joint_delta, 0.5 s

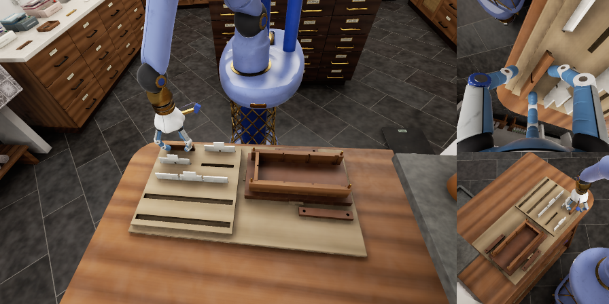R joints 31 33 -1 115 1 32 -33, 415 -220 55, 0 1 -100, 100 0 0, 57, tips 0 -36 147, 31 19 147, -32 18 146. Torso joints 580. Base. Camera 884 56 610, -62 -14 -77, -13 99 -8

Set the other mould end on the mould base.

R500504500500500494500480t500516502i493496500m507496500 B500500500
